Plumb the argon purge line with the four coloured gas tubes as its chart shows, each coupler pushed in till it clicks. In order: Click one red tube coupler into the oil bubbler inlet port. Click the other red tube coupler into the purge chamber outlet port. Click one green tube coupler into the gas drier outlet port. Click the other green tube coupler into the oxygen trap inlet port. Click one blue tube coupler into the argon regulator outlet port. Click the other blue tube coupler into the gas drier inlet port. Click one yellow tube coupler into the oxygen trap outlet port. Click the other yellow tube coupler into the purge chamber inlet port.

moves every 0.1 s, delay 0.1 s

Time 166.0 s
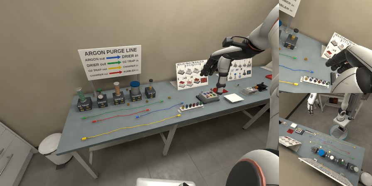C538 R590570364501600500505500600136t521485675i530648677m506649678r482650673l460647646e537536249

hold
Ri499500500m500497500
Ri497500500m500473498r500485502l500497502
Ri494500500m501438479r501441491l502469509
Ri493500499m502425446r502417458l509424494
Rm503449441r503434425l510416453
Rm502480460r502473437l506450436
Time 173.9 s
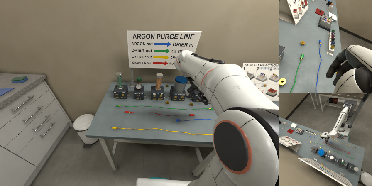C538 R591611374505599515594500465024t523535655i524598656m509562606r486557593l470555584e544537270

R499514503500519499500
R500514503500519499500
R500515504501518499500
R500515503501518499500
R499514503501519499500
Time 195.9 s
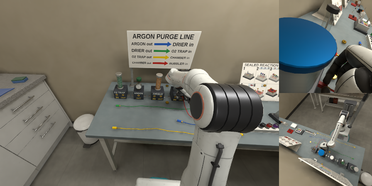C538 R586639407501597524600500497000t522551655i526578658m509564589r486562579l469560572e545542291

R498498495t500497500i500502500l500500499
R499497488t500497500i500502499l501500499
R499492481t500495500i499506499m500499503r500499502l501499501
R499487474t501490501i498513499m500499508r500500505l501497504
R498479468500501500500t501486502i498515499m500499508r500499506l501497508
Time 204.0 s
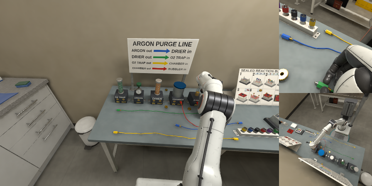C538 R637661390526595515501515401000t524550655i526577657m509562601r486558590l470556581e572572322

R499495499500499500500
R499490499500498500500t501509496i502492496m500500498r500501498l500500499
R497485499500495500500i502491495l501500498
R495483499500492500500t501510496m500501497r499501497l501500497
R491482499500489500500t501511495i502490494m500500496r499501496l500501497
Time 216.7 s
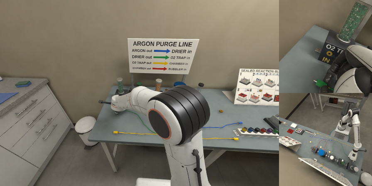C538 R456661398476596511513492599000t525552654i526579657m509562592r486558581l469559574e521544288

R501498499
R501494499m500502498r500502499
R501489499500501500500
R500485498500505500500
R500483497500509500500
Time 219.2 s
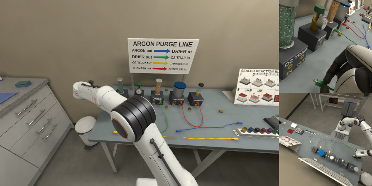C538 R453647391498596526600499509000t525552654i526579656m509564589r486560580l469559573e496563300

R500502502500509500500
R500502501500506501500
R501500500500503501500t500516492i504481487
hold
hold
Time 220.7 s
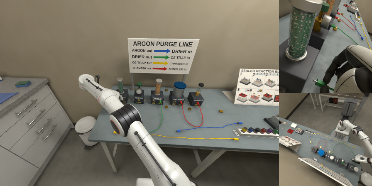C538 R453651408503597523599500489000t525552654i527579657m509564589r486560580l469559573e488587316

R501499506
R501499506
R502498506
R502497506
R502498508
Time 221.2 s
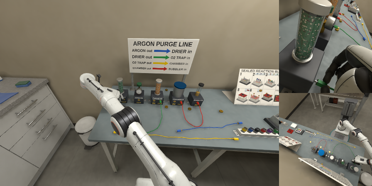C538 R453651411503597524599500489000t523552653i527580657m509564589r486560580l469559573e487593318

R502498509t504515493
R502499510
R503498510t507516492i503482489e496533509
R503500509e497538507
Re499527505
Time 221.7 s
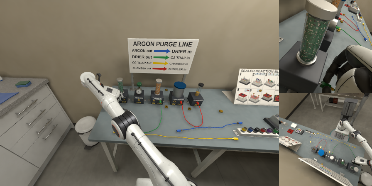C538 R452651415502597524599500489000t521553653i526580657m509564589r486560580l469559573e485607322

hold
hold
hold
hold
hold
R504499499e503478496
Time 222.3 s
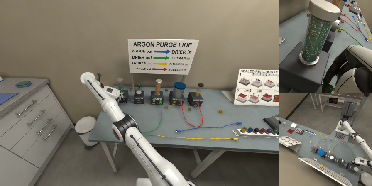C538 R452652415502597525599500489000t521553653i526580657m509564589r486560580l469559573e484611323

R504499494
R504499485
R502498477500499500500
R500495470500498500500
R500493466500497500500
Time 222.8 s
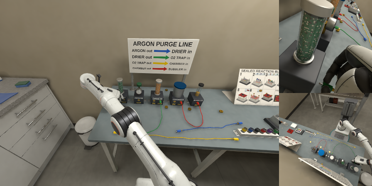C538 R453651407503597525600500491000t523552653i526580657m509564589r486560580l469559573e489584314

R502493467501497500500
R502494469500497500500
R502495474500498500500
R501496480500498500500
R502497488
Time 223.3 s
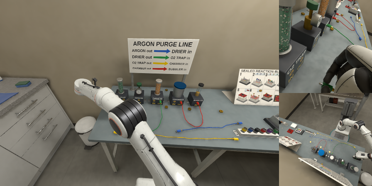C538 R453649393501596527600500496000t523552653i526580657m509564589r486560580l469559573e493567303

hold
Rt503517491
hold
hold
R501499504499501500500
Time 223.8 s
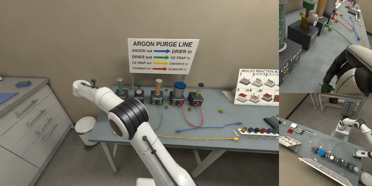C538 R453648392501596526600500496000t523552653i526580657m509564589r486560580l469559573e494566302

R501500511498503500500
R501502518497505500500
R501503523497505500500
R501503524497505501500
R501503523497505501500
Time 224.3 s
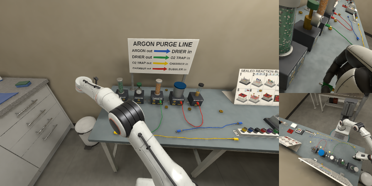C538 R453649400503598521599499489000t523552653i526580657m509564589r486560580l469559573e489581312

R502503521498504501500
R501503517499503501500
R501500512499501500500e493551515
R501501507500500500500e493551511
R501501503501500501500e495535507
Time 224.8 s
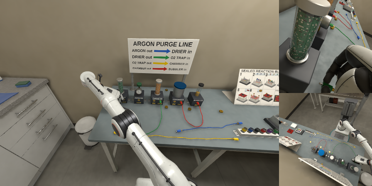C538 R453651409503598517599499484000t523552653i526580657m509564589r486560580l469559573e485606322

hold
hold
hold
hold
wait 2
Re499504501
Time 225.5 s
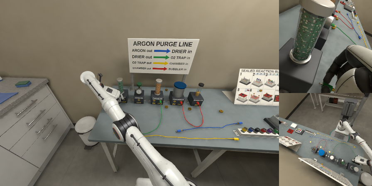C538 R453651409503598518599500484000t523552653i526580657m509564589r486560580l469559573e485609322

hold
hold
Rt502517491
hold
R501499497
hold
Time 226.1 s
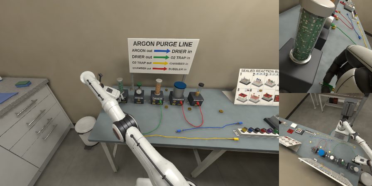C538 R453651409503598518599500483000t523552653i526580657m509564589r486560580l469559573e485610322

hold
hold
R502495497500500499500
R503491496500499498500e501483498
R503489495e502472496
R503491495500498499500e504468493
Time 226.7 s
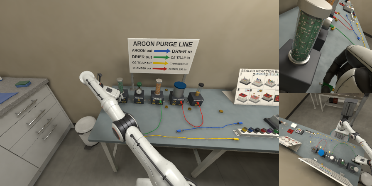C538 R454649408505598517599498484000t523552653i526580657m509564589r486560580l469559573e485604321

R502492494500498500500e504470492
R501493493500498501500
R501493493
R501494493501499501500
R501495492501499502500
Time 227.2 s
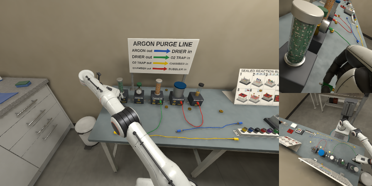C538 R454646406504598518599498487000t523552653i526580657m509564589r486560580l469559573e488590317

R501497491501499503500
R501498490501499503500
R501498489502499504500
R501499488502500504500
R501500487501501505500
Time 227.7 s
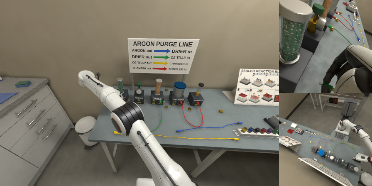C538 R454645402498598521599504489000t523552653i526580657m509564589r486560580l469559573e492576311

R500501486501501505500
R500501485501501506500
R500502483501502506500t501517491
R500503482501503507500
R500504481501503507500
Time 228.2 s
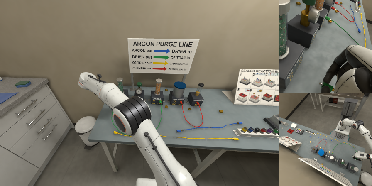C538 R452647394489597523598515486000t522552653i526580657m509564589r486560580l469559573e498564304

R501504481501503507500
R501502487
hold
R500499499499500500500
hold
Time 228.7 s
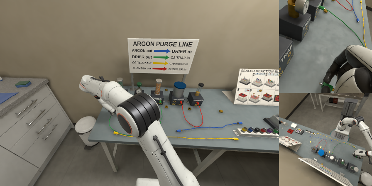C538 R452649388482595525596523484000t522552653i526580657m509564589r486560580l469559573e501560300

hold
hold
hold
R501499500
hold
hold
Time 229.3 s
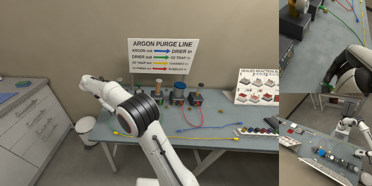C538 R452649389482595524596522483000t522552653i526580657m509564589r486560580l469559573e501560301

hold
R501499507
R502500516499499500500
R503502524498499501500
R503502528
R503502530499499501500
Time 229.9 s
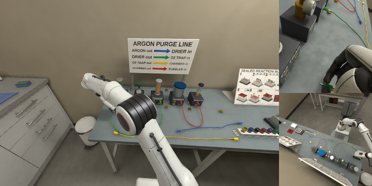C538 R452650397481596522596522483000t522552653i526580657m509564589r486560580l469559573e499566308

R503502528
R502502525500499501500
R502500521500499501500
R502499516
R501499512
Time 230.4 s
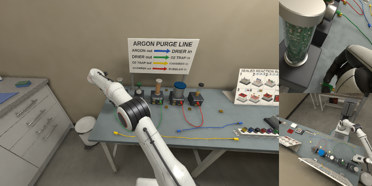C538 R453651410481596520596523484000t522552653i526580657m509564589r486560580l469559573e496578317

R501499508501500500500
R501499507
R501498506
R501499504t500517490
R501498503
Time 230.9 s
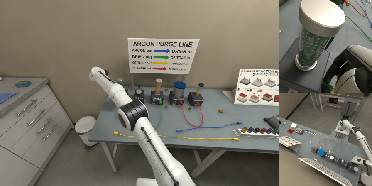C538 R453651415481596520596522484000t521552653i526580657m509564589r486560580l469559573e495584320

R501497503
R501498503
R501497503
hold
hold
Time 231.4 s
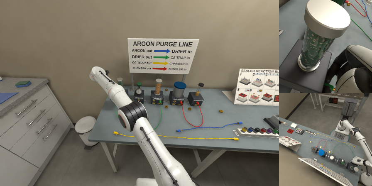C538 R453651416481596520596523484000t520553653i526580657m509564589r486560580l469559573e495586321

hold
Rt501508496i502490495
R501497500t500499500i500499500
Ri500501500
R501498499t500498500i500502500
R501500497501499500500t500498500i500502500
R501500495502499500500t500497500i499503500
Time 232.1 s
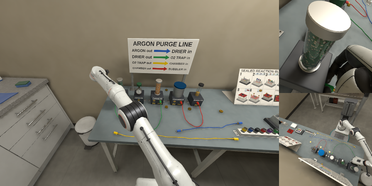C538 R453651416481596521596523484000t520551653i526582657m509564589r486560580l469559573e495584320

R501499492504498499500t502493501i499508500m500498506r500499502l501498503
R502500489506497499500t503494501i499506499m500497510r500497509l501496505
R502500489505498499500t503496501m500498511l501498508
R501500493503499500500m500500509r500499504l500500505
Rm500501506r500500503l500500502
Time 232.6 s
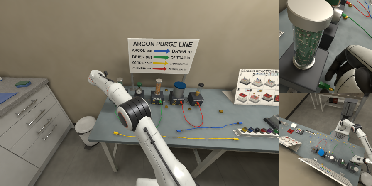C538 R453652413481594527597523490010t523544654i525589656m509561600r486557588l470556580e497573313

Rt501500500r500500503l500500502
R502498498m499501502l500500502
Rr500500503l501500502
Rm500500501r500500503l501500502
Rt500503500i500497500l501499502
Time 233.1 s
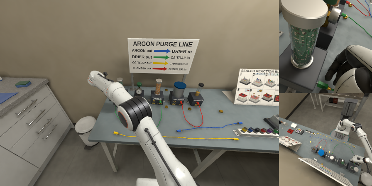C538 R453652412480594528597523490011t524544654i525590657m509562605r486557592l470556583e498573313

Rt500505500i501495500
Ri501495500
Ri501495500
Rt500502500i500495500
Rt500502500i500495500
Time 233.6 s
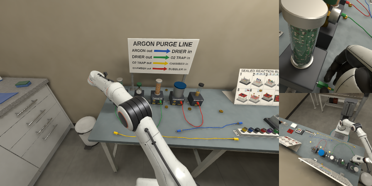C538 R453652412481594527597523490002t524549654i526583657m509562605r486557594l470555585e498573313

Rt500503500i500495500
Rt500504500i501495500
Rt500499500i500499499
Rt501503498i501496497m500500499r500500498l500500499
Rt501505498i501494497m500500497r500500497l500501497
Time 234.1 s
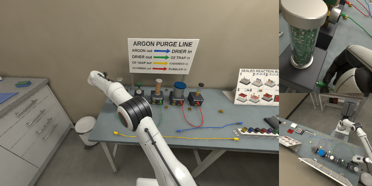C538 R453652412481594527597523490000t524550654i526579657m509562605r486557594l470555584e498573313

Rt501506498m500500496r500500496
R501498500i501493497m500500496r500501496l501501497
Rt501507497m500500497l501500497
R501498500t501508497m500500497r500501498
R501497500i502492496r499500498l500500498
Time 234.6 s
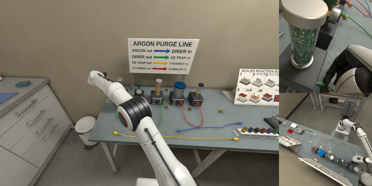C538 R453652412481594527597523490000t524551655i526579657m509562600r486558588l470556580e497573313

hold
R501496500t501509496i501491495m500500498r500500498l500501499
Ri501490494r500501499
Rt502510495r500501499
hold
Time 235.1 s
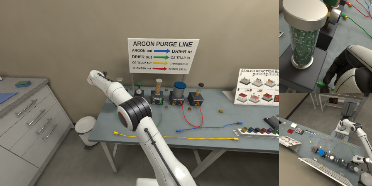C538 R453651412481594527597523490000t524551655i526579657m509562597r486559586l469557578e497573313

Rt502511495i503489494m500501499r500501499l501500499
Rt502512494i503488493m500501498r500501498
hold
Rt501513494i501487492l500500499
hold
Rt502514493i502486491m500500499r500500498l500501499
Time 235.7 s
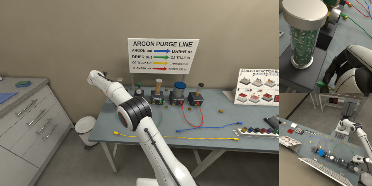C538 R453651412481594527597523490000t524551655i526579657m509563595r486559584l469557576e497573313

R502498500500500500500
Rt503515493i503485491m500500498l501501499
R501498501
Rt503516492i503484490r499501499l500500499
R502499503
R502499504t503517491i504483489m500500499r500501498l500500499
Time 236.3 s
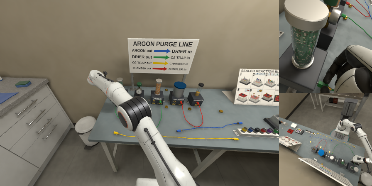C538 R453651413481594527597523490000t524551655i526579657m510563592r485560582l469558575e497574314

R502498506
R502498507t504518491i504481489m500501498l501501499
R503499508
R503499509t505519490i504480487r499501499l500500499
R502499509
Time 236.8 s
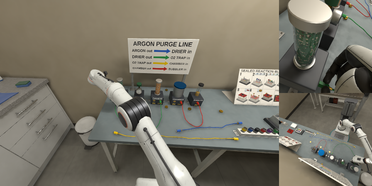C538 R453651415481594527597523490000t522552654i526579658m510564590r486561581l469559573e497576315

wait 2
Rt505519491m500500499r500500499l501501499
hold
Rt504514493i502484490
R502498503t502505498i501494497l500499501
R502498500t501499500i500501500m500500501r500500501
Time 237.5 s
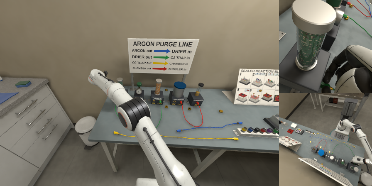C538 R453651415481594527597523490000t521553654i527579658m510564589r486561579l469560572e497576316

R502498499t501498500
R501498498t501498500i500502500
R501497493t500498500i500503500
R501494487500499500500t500495500i499507500m500499502r500499502l501499502
R503486482500496501500t501489500i498511499m500499507r500497504l501497504
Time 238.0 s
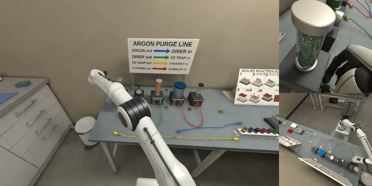C538 R454650413481594527597523490002t521549654i527583658m510564590r486561581l468559573e498573313

R505478478500493503500t501485500i497514498m499498510r500496506l502497505
R510468476500489504500t502489500i498511499m499499510r500498509l501499507
R514463476500486505500t501495501m500500507
R521464477500483506500i499501500m500500504r500501505l500501504
R528470477499482505500r500500503l501500503
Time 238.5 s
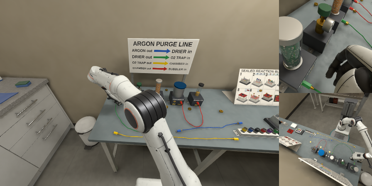C538 R457636402469592523595530510024t523534655i524599657m509562604r486557591l469556582e512551297

R538482476499482502500
R546492476499482501500m500500501
R551499475499481500500
R552500476500481500500
R551501476500482499500
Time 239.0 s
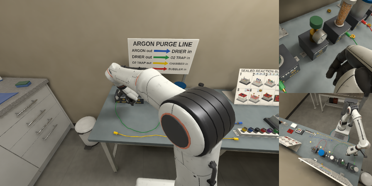C538 R482630388459591508583534545024t523534655i524598656m509562606r486557594l470556584e532538276

R551501476500482499500
R551501476500482499500
R551502476499482499500
R551502476499481499500
R551502477500481499500
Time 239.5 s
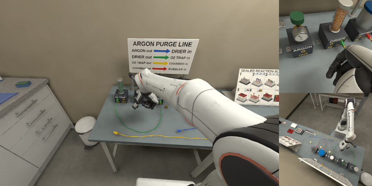C538 R506632376459591495564533569024t523534655i524598656m509562606r486557594l470556584e543536256

R550501477500482499500
R548501477500482499500
R547502478500482499500
R547502478500482499500
R547502477500482500500
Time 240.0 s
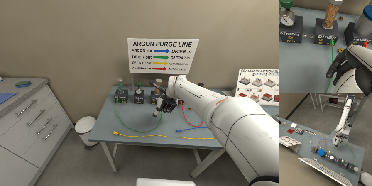C538 R536633363464591481534532588024t523534655i524598656m509562606r486557594l470556584e541536245

R547502477500482500500
R547503478500481499500
R547504478501481498500
R542510479504482498500
R534518482508484499500
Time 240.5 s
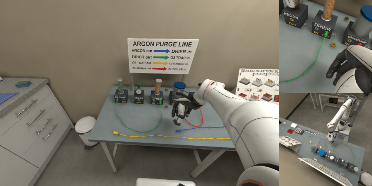C538 R559635351472592473506530595024t523534655i524598656m509562606r486557594l470556584e538536248

R524523487512486499500
R517525490514489499500
R511524492513492499500
R508521494512493500500
R506515496509495500500
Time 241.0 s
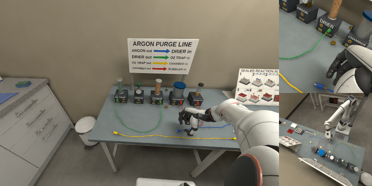C538 R570647347476597489485507599024t523534655i524598656m509562606r486557594l470556584e538536252

R505511497506497500500
R503506498503498500500
hold
R500500500500500500500
hold
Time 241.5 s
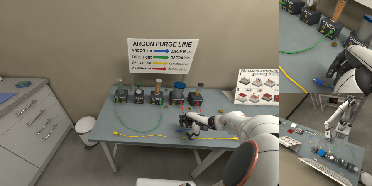C538 R572652346476597496481499598024t523534655i524598656m509562606r486557594l470556584e539536254

Rt500502499i500499500
R498503503500499500500t501506499i501495500
R495507509500498500500t501506500
R494511512500498500500i501495500
R494514512500498500500i500495500
R495514509t500501500i500495500
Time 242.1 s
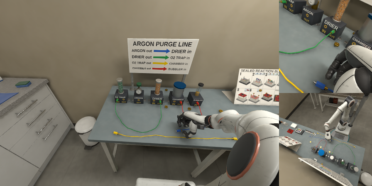C538 R569656350476597494477500597014t524541655i525592657m509562606r486557594l470556584e544536258

R497513506501499500500t500502500i500495500
R499511502t500503500i500495500
R500508500t500504500i501495500
R500504500t500504500i501495500
Rt500504500i501495500
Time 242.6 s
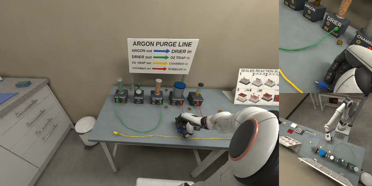C538 R569662352476597495476499597005t524546655i526583657m509561605r486557594l470556584e547536262

R500500499t500504500i500495500
R500500499t500504500i500495500
Rt500504500i500495500
Rt500501499i500498499
Rt501503497i501496497m500500498r500500498l500500499
